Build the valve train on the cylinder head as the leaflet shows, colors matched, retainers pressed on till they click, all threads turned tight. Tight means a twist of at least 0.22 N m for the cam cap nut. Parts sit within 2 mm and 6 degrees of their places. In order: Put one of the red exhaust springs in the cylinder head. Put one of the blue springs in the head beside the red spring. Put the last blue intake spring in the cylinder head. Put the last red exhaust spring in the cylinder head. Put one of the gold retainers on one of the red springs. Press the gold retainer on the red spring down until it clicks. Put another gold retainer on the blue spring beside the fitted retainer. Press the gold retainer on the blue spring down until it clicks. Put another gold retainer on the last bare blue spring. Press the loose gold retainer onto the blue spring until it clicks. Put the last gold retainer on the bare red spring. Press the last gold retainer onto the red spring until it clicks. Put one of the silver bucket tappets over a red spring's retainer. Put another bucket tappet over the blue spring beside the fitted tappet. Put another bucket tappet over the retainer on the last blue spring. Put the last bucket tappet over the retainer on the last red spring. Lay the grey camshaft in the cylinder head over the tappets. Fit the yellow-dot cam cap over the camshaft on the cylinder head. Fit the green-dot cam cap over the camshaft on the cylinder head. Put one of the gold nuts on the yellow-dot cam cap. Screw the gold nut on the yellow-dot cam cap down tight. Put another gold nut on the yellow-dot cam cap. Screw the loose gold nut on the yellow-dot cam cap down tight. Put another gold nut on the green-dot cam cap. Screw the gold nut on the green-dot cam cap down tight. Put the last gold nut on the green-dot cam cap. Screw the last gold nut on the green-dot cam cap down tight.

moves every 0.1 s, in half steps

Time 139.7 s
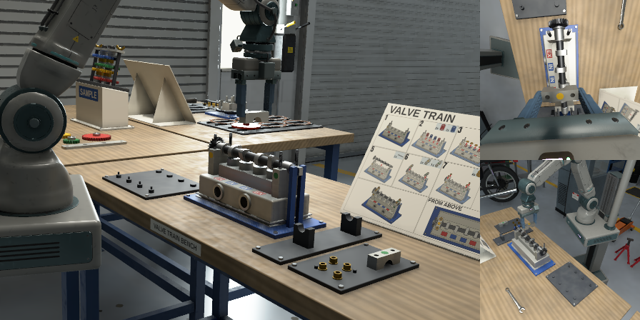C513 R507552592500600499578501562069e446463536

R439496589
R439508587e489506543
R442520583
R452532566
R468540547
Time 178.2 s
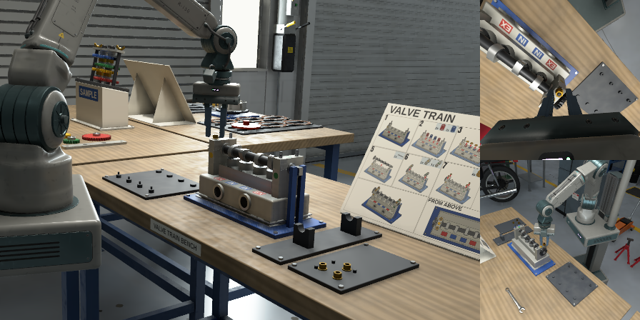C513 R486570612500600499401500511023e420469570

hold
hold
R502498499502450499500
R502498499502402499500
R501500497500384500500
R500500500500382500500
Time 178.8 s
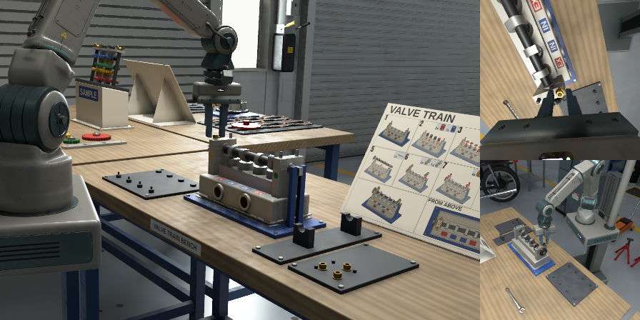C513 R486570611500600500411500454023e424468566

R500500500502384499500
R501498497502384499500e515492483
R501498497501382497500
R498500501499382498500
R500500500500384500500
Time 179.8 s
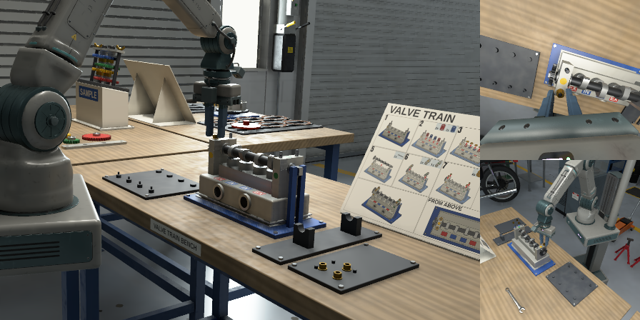C513 R487570612500600500585500448023e435465555

R500500500500384500500
R501498497500384500500
R499500498502382499500
R500500500502382499500
R500500500500384500500
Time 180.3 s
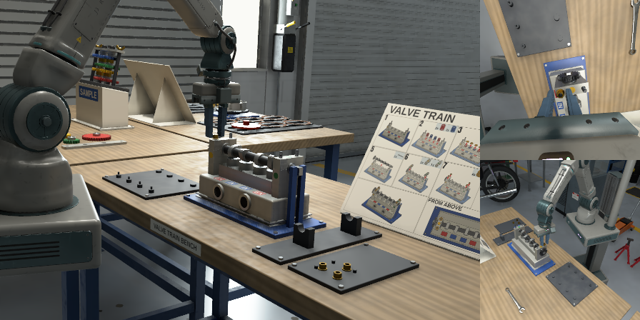C513 R486569612500600500578500562023e441465550

R500500500499384498500e516504487
R500500500502382499500
R500500500500386500500
R502500499500402500500
R500500500500422500500
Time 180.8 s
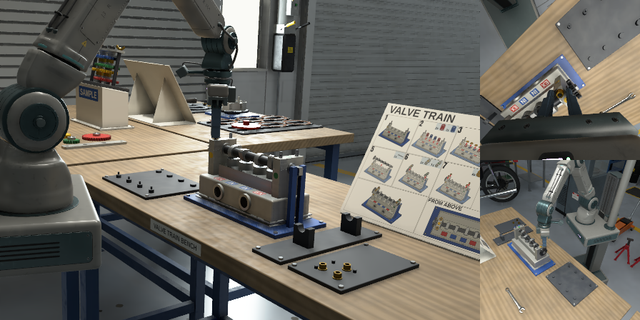C513 R487570612500600500485500599023e447466546

R499500498500448500500
R499500498500472500477
R500500500500488500500
hold
hold
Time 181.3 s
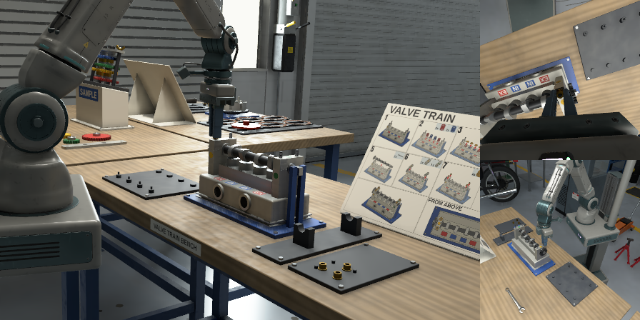C513 R486570611500600500459500591012e448467545

hold
hold
R500500500502550499500
R500500500500600500500
R500500500500616500500
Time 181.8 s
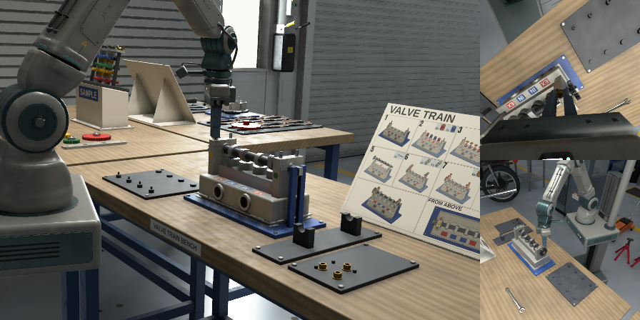C513 R486570612500600500495500600012e446466547

R502500499500616500500
R502500499500618500500e474494522
R502500499500618500500
R502500499501616502500
R501500497501616502500
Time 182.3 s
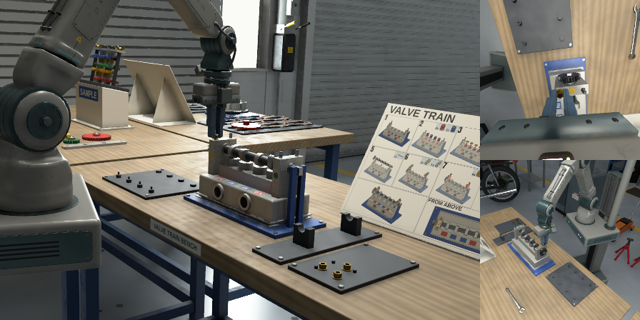C513 R487570612500600501587499549012e440465551

R499500498498618501500
R499500498498618501500
R499500498499616503500
R499500498499616503500
R499500498499618503500
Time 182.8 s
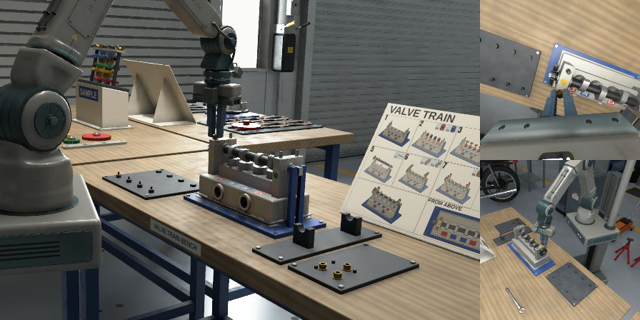C513 R487570612501600500583500444012e435465556

R499500498499618503500e476504522
R497500499499616503500
R497500499499616503500
R497500499499616503500
R496500500499616503500
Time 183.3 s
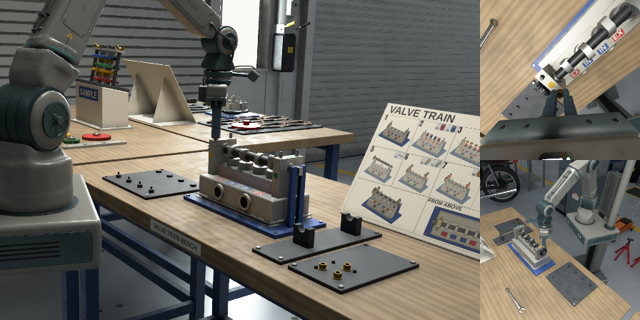C513 R487570611500600500498500400012e429466561

R497500502498618501500
R497500502498618501500
R497500502501616502500
R497500502501612502500e474510526
R498500504501598502500
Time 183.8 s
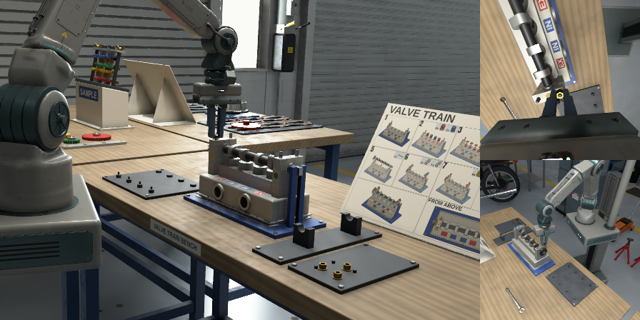C513 R487570611500600500406500467012e423468567

R498500504501578502500
R498500504501552502500
R498500504500528500511
R498500504500512500500
hold
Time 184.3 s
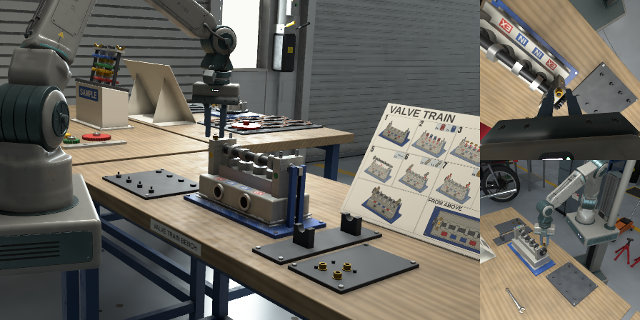C513 R486570612500600500401500510023e420469570

hold
R503500498
hold
hold
hold
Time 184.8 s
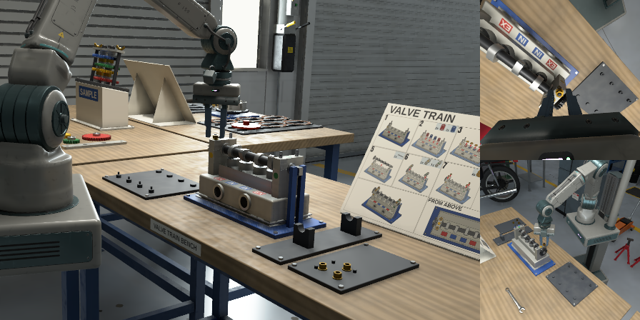C513 R486570612500600500401500511023e420469570

R499500498500450500500
R499500498500402500500
R502498499500384500500
R500498500502382499500
R500498500502382499500
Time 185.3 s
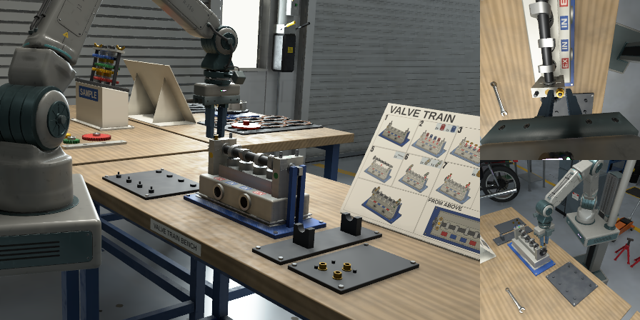C513 R486570612500600500432500427023e425467565

R501500497499384498500
R500500500499384498500
R498500501500382500500
R500500500502382499500
R500500500502384499500
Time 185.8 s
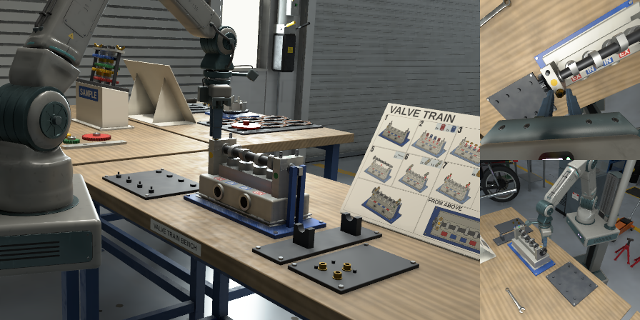C513 R487570612500600500525500403023e431465559

R500498500500384500500
R500498500500384500500e515500486
R500500500500384500500
R499500498499382498500
R500500500501382497500
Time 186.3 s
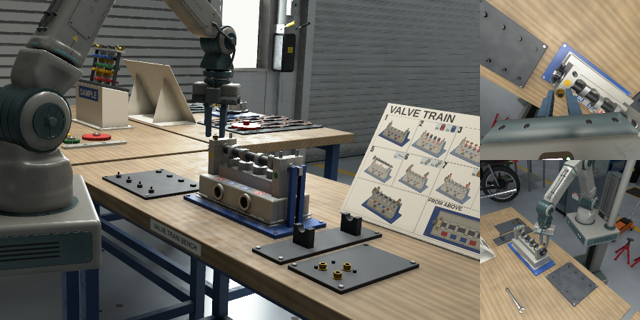C513 R486570612500600500599500490023e436465555

R500500500502384499500
R500500500500384500500
R500500500500382500500
R500500500500382500500
R501500497500384500500
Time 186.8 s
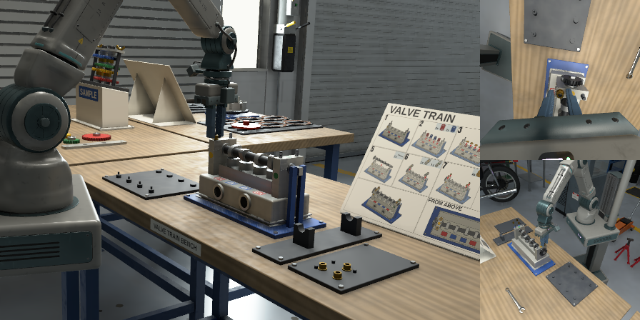C513 R486570612500600500562500578023e442465550

R501500497502384499500
R502500499502386499500
R500500500499402498500
R500500500499422498500
R500500500500448500500e505500497
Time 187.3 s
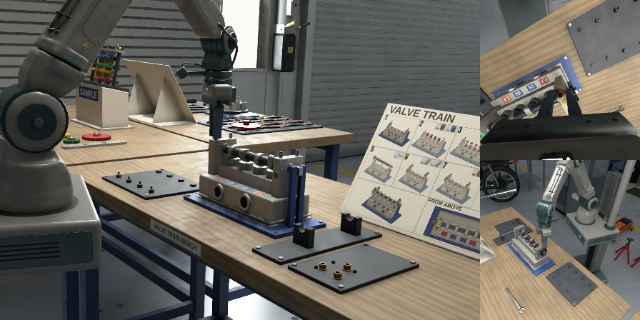C513 R487570612500600500467500594023e448467545

R499500498501472502477
R500500500500488500500
hold
R500500500
hold
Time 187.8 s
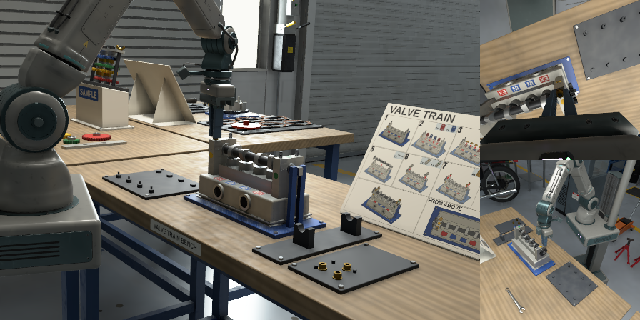C513 R487570612500600500459500591012e448466546

hold
R500500500500548500500
R500500500501594502500
R500500500500608500500
R500500500500610500500
